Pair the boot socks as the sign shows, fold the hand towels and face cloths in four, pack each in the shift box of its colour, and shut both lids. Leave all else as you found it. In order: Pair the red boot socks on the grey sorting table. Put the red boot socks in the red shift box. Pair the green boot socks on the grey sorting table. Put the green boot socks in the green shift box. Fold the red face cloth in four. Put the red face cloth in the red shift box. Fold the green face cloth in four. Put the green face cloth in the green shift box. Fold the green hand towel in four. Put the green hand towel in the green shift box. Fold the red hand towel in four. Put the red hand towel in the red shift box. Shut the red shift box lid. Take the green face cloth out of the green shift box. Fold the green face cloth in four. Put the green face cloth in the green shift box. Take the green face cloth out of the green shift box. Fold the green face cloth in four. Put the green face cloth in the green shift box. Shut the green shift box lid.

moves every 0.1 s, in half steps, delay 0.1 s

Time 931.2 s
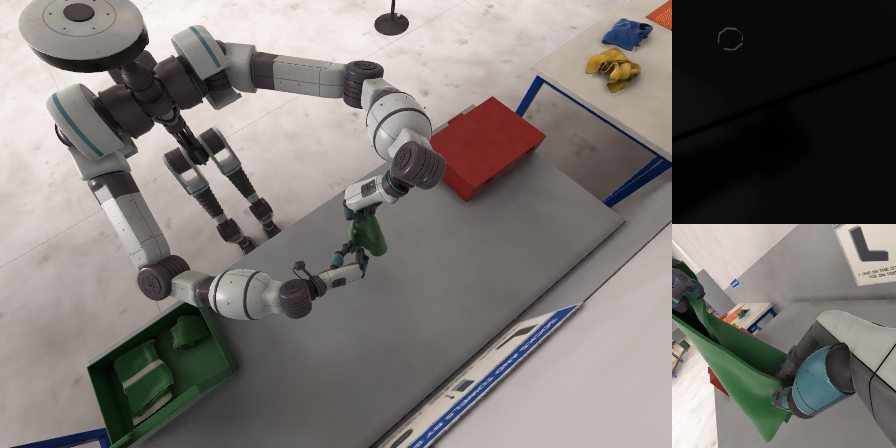C565 R495735344521540589597500477000t522545654i530565655m506564654e347736322 L502695351503600501599497511000t519453654i530437655m506439654e505675450

R496498497498504502500e500522516 L501498492500494500500
R493500495494510503500 L502500482500488502500
R489496491490514503500 L501500474500484502500
R485498488488518502500 L502502470500480502500
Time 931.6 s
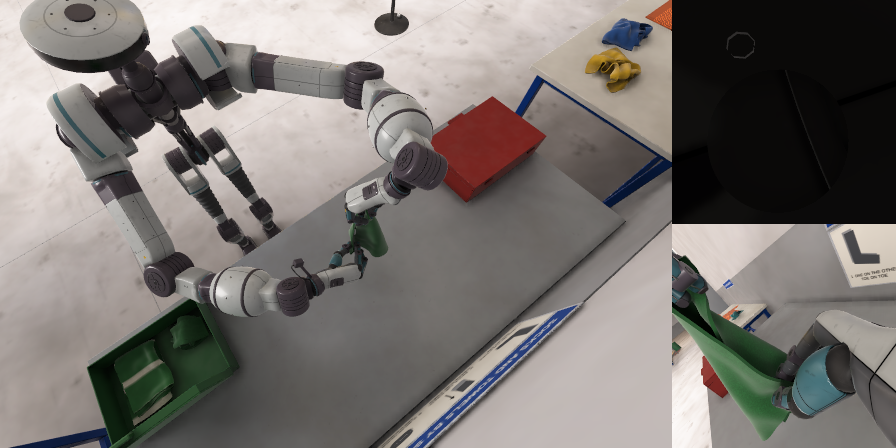C565 R494735343526545586596500470000t521545654i530565655m506564654e345738323 L503695348502600501598498519000t519453654i530437655m506439654e505674449

R486498486487520504500 L504502468500478502500
R486498486489518505500 L506502471500478502500
R488496484490518503500 L506502473500478502500
R486498482487520504500 L506502473498478502500
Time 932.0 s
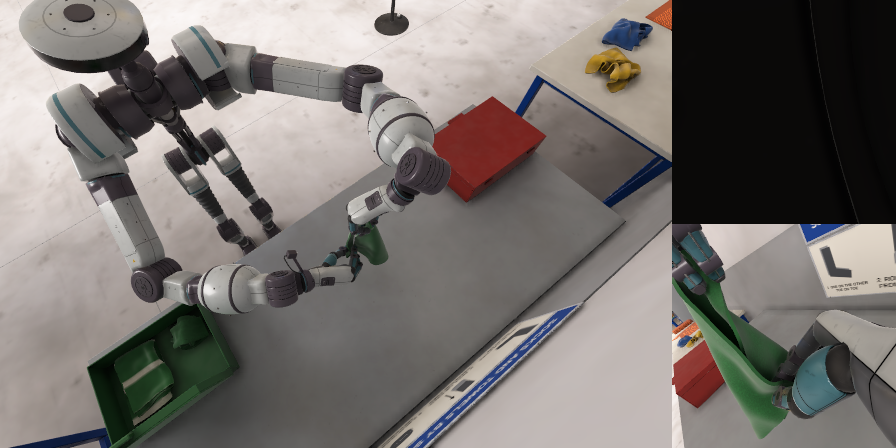C565 R492735339537552577590500457000t521545654i530565656m506564654e337737318 L504695342500600502594499535000t519453654i530437655m506439654e504675446

R486498484487520504500 L506502473498478502500
R484496482487518504500 L505502474500476502500
R484498482487518504500 L505504476500476502500
R486498482487518504500 L507502479498478502500e501496504
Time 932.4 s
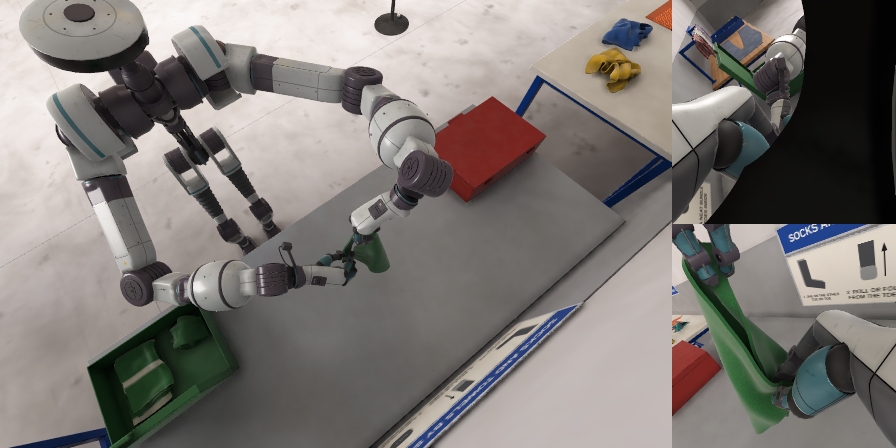C565 R489735335545560566583498445000t521545654i530565656m506564654e331735315 L505696336498600502586501550000t519452654i530438655m506439654e504676445

R486500482489516507500 L509502479498478502500
R487498478489514507500 L509502481498478502500
R487498476489512509500 L509506481498478502500
R487496474489512509500 L509504481498476502500
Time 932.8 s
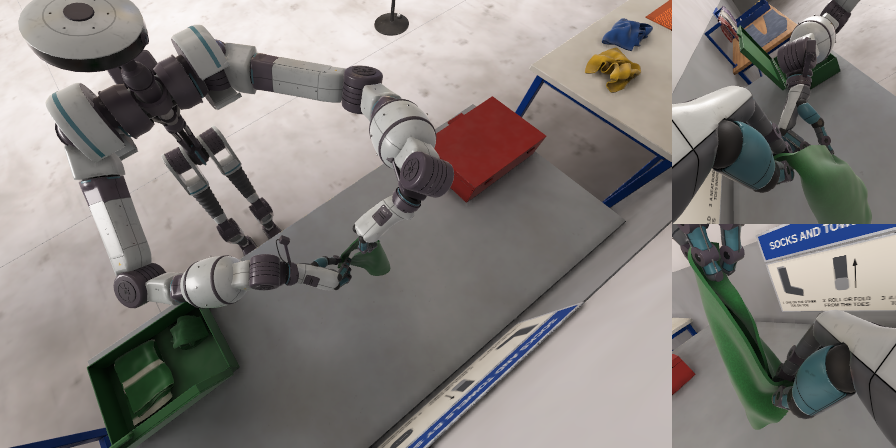C565 R486735330549567555577496436000t521546654i530565656m506564654e328734314 L507697331497600501577502564000t519452654i530438655m506439654e504676446

R486492472489512509500 L508504483498476502500
R484494472489512509500 L508506485500478502500
R486492470489512507500 L508506485498478502500
R486494470489512507500 L508506485498476502500
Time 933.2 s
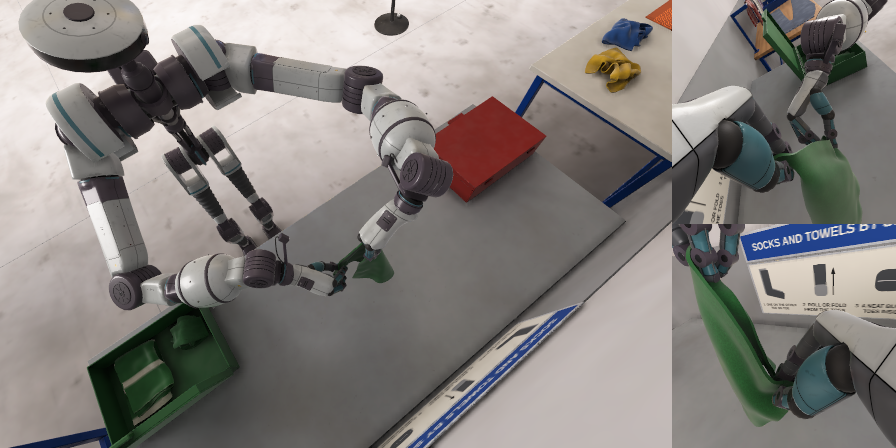C565 R483733323550574545571495430000t521546654i530565656m506564654e326731312 L508697328495600499565504576000t519452654i530438655m506439654e504676448

R486494470491512509500 L508508485498476502500
R488492470491512509500e498480486 L508508485498478502500e504498515
R488492470489510509500 L508508487498478502500
R488494470489508509500 L506506487498476502500
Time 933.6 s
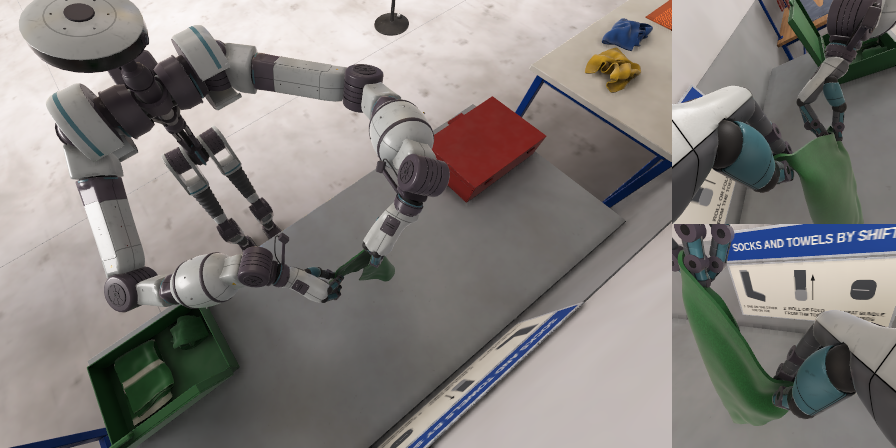C565 R480732316549580535565494424000t521546654i530565656m506564655e326728309 L510699324494600498551505586000t519452654i530438655m506439654e505677450

R488492470491506509500 L504508486498476502500
R488490468491504509500 L506510487498478502500
R488490468491502511500 L508512487498478502500
R490490468491502509500 L506512487498478500500
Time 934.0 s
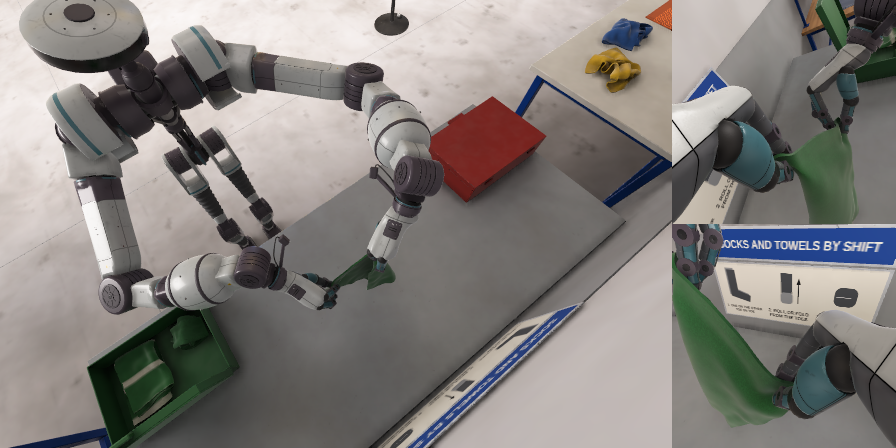C565 R478731309544585528563492423000t521546654i530565656m506564655e326724307 L511701321493600496536507593000t519452654i530438655m506439654e505678452

R490488468491502509500 L506510489498478500500
R490488468491502509500 L504510488496478501500
R490486468491502509500 L504512488496478501500
R490486470491502509500 L504514488498478502500
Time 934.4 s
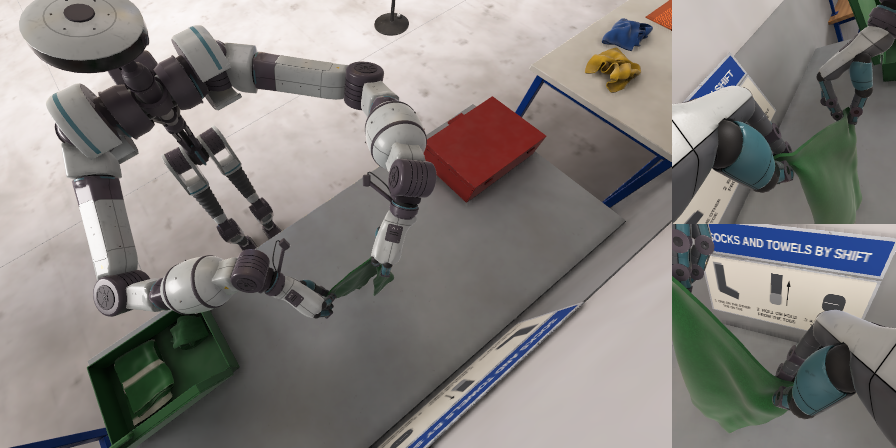C565 R475728301539590520562491422000t521546654i530565656m506564655e326719305 L513704318493599493518509598000t519452654i530438655m506439654e505679454

R492488471491502509500 L504514488498478502500e502496512
R492488469491502509500e504470488 L504516488498478500500
R492488467491502509500 L504512488498476500500
R494486469491500509500 L502512486496476501500
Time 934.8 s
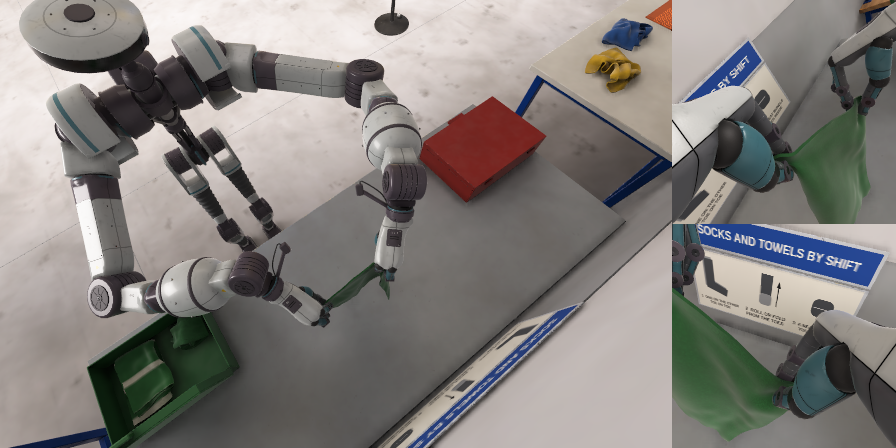C565 R474726295534593514562489422000t521546654i530565656m506564655e327713302 L513707316493599491503509600000t519452654i530438655m506439654e506678456

R494486469491496509500 L502514486496476499500
R496486469491494509500 L502516486498478500500
R496484469491496509500 L498516484498478500500
R494486469489496509500 L498516484496476499500
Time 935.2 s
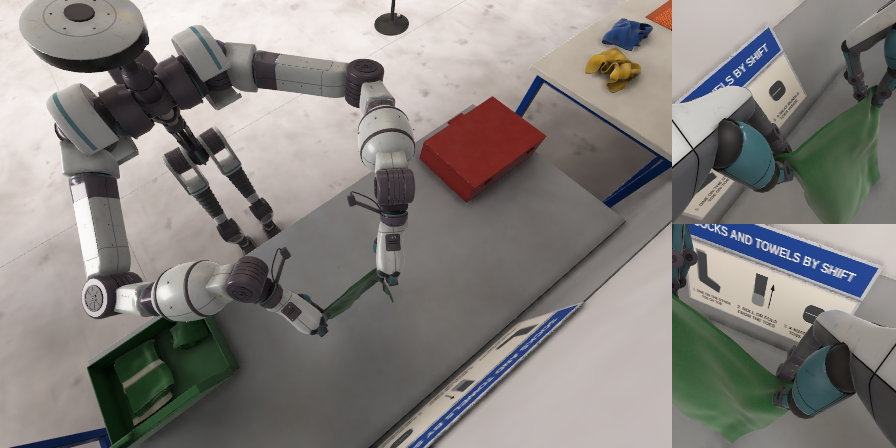C565 R472723288527596509565488425000t521546654i530565656m506564655e328708301 L513710313494599488486511598000t519452654i530438655m506439654e506679456

R496486469489494509500 L498514484496476499500
R496484471491494509500 L498514486496478499500
R498484471491494509500 L496518483498478500500
R498484471491494507500 L496518483498478500500
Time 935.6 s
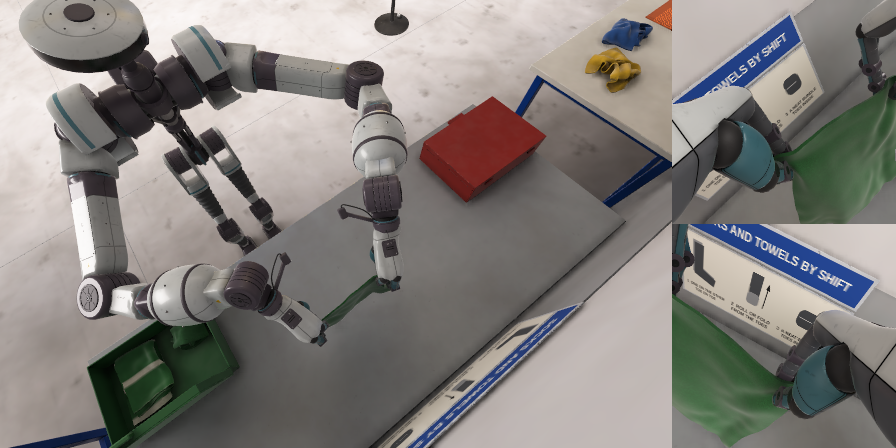C565 R471719280520598502570487429000t521546654i530565656m506564655e330703299 L513714308497599485468513594000t519452654i530438655m506439654e505680455

R499488474491496507500i498475489 L496516485498478500500
R499488478493496505500 L496512487498482500500
R500490484493498505500 L497508490498488500500
R499494490496498503500 L497506494498492500500
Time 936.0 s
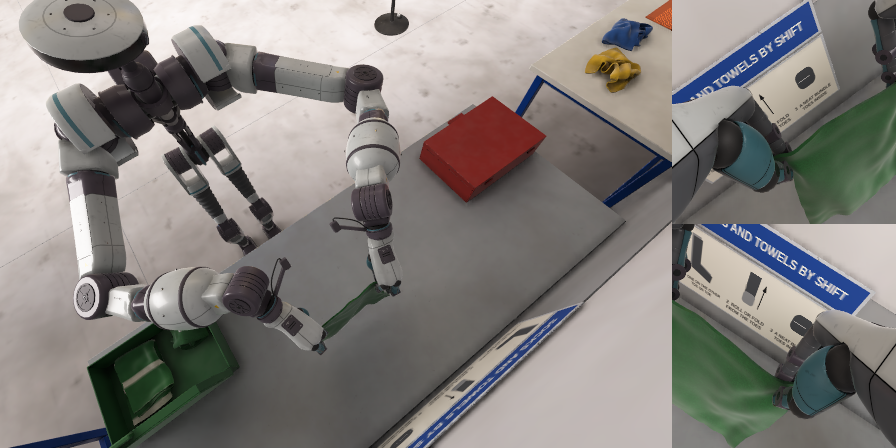C565 R471717276516599497572486432000t521545654i531565656m506564655e331699299 L512717306498599483457514589000t519452654i530438655m506439654e505682453

Rm501489494
R500498498 L500500500
hold
hold
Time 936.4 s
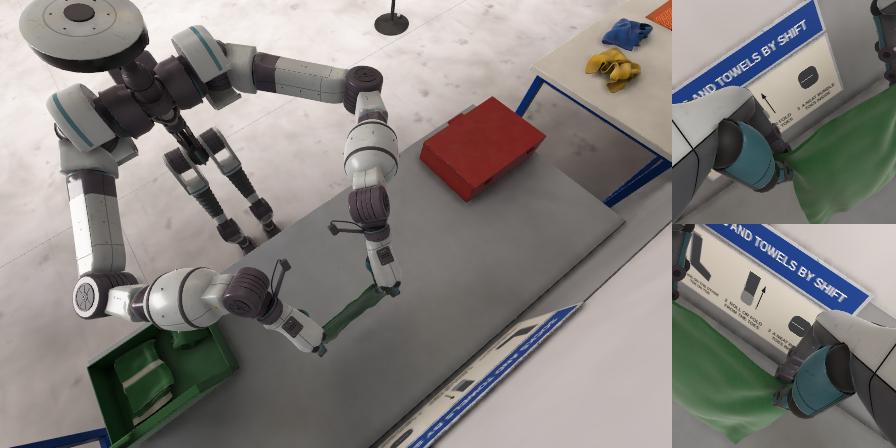C565 R471717275516599497572486432000t521545654i531565656m506564655e331699299 L512717306498599483456514589000t519452654i530438655m506439654e505682452

hold
hold
hold
L500500500500498500500
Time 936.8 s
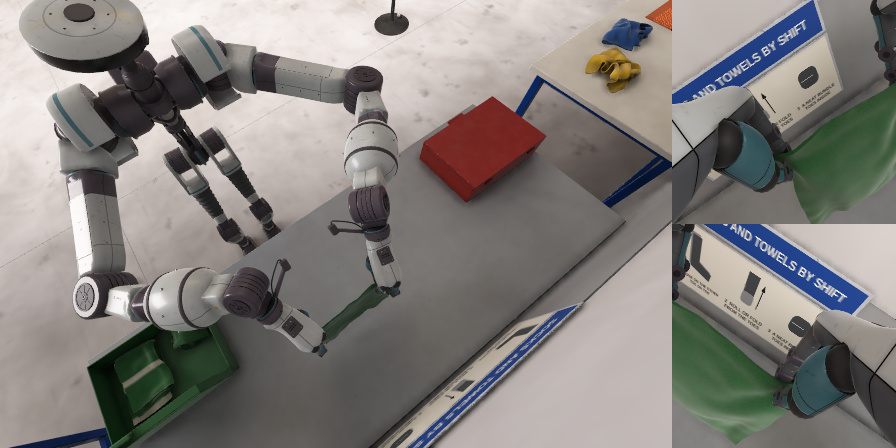C565 R471717275516599497572486432000t521545654i531565656m506564655e331699299 L512717306498599483456514589000t519452654i530438655m506439654e505682452

hold
hold
hold
hold
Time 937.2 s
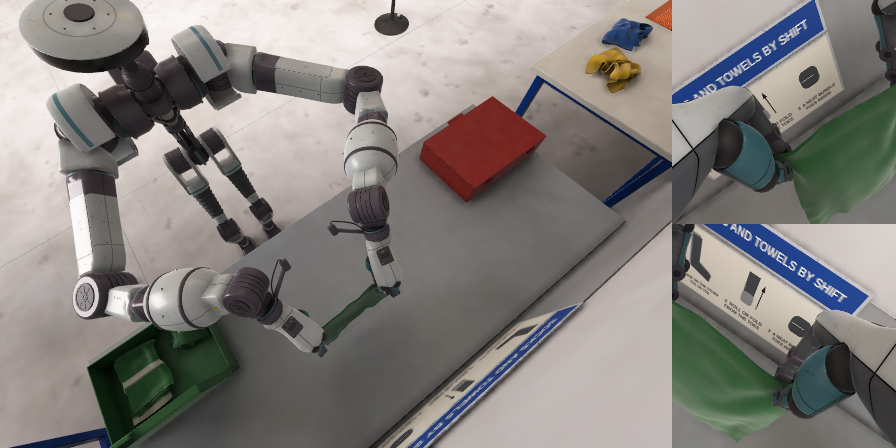C565 R471717275516599497572486432000t521545654i531565656m506564655e331699299 L512717306499599483456514588000t519452654i530438655m506439654e505682452

hold
hold
hold
hold
